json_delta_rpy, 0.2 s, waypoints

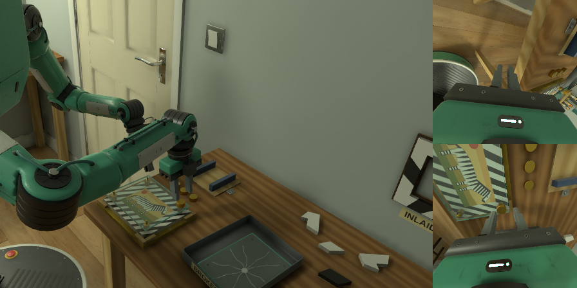R 631 -42 888, 10 2 -100, 64 77 7, 38. L 483 215 778, 38 -33 -86, 65 -56 51, 13. Base. Camera 713 -883 1529, 0 87 -49, 99 6 10

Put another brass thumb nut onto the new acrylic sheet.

{"right": {"position": {"x": 2.7, "y": 12.3, "z": 13.6}, "rotation": {"roll": -1.6, "pitch": -9.2, "yaw": 22.5}}, "left": {"position": {"x": 0.4, "y": 0.0, "z": 0.4}}, "base": {"forward": 0.1, "left": 0.0, "turn_left": 0.0}}
